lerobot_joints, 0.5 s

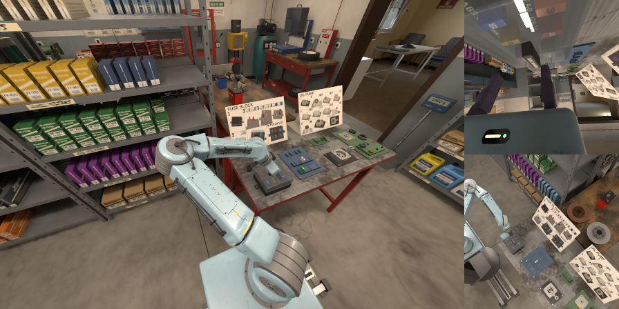R joints -36 66 -83 130 65 41 -11, 422 -229 998, 0 -57 -82, 100 1 -1, 66. Torso joints 590. Base. Camera 17 153 1582, 67 -27 -69, -38 -93 0
{"j1.pos": -35.8, "j2.pos": 66.1, "j3.pos": -82.6, "j4.pos": 130.0, "j5.pos": 64.6, "j6.pos": 40.5, "j7.pos": -10.8, "grip.pos": 91, "t1.pos": 589.6, "forward.pos": 0.0, "left.pos": 0.0, "turn_left.pos": 0.0}

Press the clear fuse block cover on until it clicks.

{"j1.pos": -43.7, "j2.pos": 62.7, "j3.pos": -94.8, "j4.pos": 128.0, "j5.pos": 45.5, "j6.pos": 50.0, "j7.pos": -3.0, "grip.pos": 100, "t1.pos": 590.3, "forward.pos": 0.0, "left.pos": 0.1, "turn_left.pos": 0.0}
